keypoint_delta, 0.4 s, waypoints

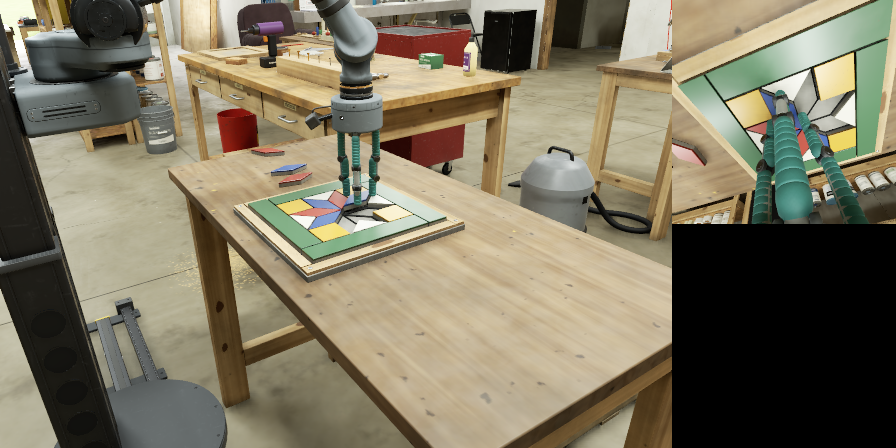R 31 406 1005, 0 100 0, 80 0 -60, 47. Base. Camera 451, -2 43 90, 100 4 0

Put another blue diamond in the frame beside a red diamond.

R500505500504499497497499503
